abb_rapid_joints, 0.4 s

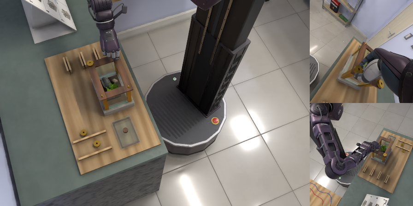R joints 68 60 -108 121 55 -29 8, 363 -117 1040, -1 0 -100, 42 91 0, 13, tips 12 21 104, 13 56 106, 6 37 60, -8 35 54, -18 33 49. Torso joints 901. Base. Camera 697 476 2066, -28 -31 -91, -77 64 2
MoveAbsJ [68.1,60.3,-107.7,121.4,54.7,-29.3,7.5], vmax, fine, tool0;
g_MoveTo 13.5;
Set_thumb [12.4,20.6,104.5];
Set_index [12.6,56.0,106.0];
Set_middle [5.6,37.4,60.2];
Set_ring [-8.2,34.5,54.0];
Set_little [-18.2,33.5,48.8];
Set_torso [901.3];
Set_base [0.0,0.0,0.0];

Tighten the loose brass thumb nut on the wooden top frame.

MoveAbsJ [68.1,60.3,-107.7,121.5,54.6,-29.4,7.6], vmax, fine, tool0;
g_MoveTo 11.6;
Set_thumb [-3.0,22.8,104.5];
Set_index [27.2,52.7,105.9];
Set_middle [5.6,37.3,59.3];
Set_ring [-8.2,34.5,54.1];
Set_little [-18.0,33.5,48.9];
Set_base [-0.3,-0.1,0.0];
